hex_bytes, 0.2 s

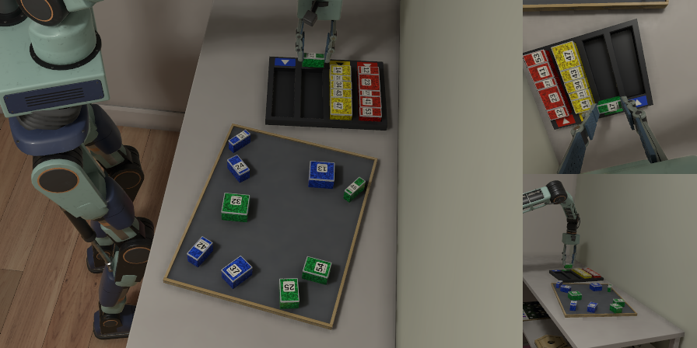R 145 1206 1309, 0 100 0, -100 0 5, 49. Base. Camera 1288, 1 79 62, 100 -2 0

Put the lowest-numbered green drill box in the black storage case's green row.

7FB80C828800800800AF8800800800
